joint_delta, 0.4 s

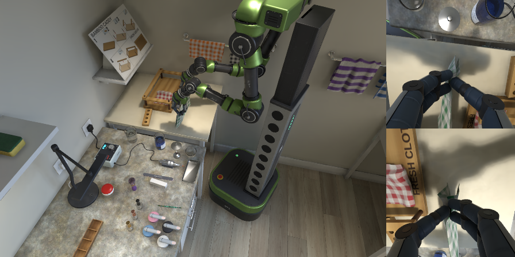R joints -42 10 92 -14 -61 -161, 491 109 140, 6 2 -100, -91 -42 -6, 0, tips 0 -10 145, 12 5 147, -12 5 147. L joints 9 -20 122 -12 -61 -163, 407 295 141, 5 2 -100, 91 41 6, 0, tips 0 8 145, 12 -5 147, -12 -5 147. Torso joints 745. Base. Camera -340 1166 1219, 41 -55 -73, -80 -60 0

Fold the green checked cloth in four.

R500501502498498500500t500512495i500492496m500489495 L500501503500498498500t500488495i500511495m500508496 B500500500
